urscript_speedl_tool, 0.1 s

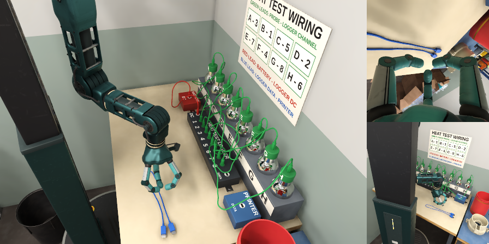R -61 726 506, 14 81 -57, 28 -59 -76, 21, tips 0 -18 136, 16 9 137, -16 9 137. Base. Camera 797, 1 65 76, 100 -1 0

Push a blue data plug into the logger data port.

speedl(in_tool([-0.007, 0.080, 0.087, 0.09, -0.07, 1.31]), a=5)
rq_move(219)
set_thumb([0.000, 0.000, 0.000])
set_index([0.000, 0.000, 0.000])
set_middle([0.000, 0.000, 0.000])
set_base([0.000, 0.000, 0.00])
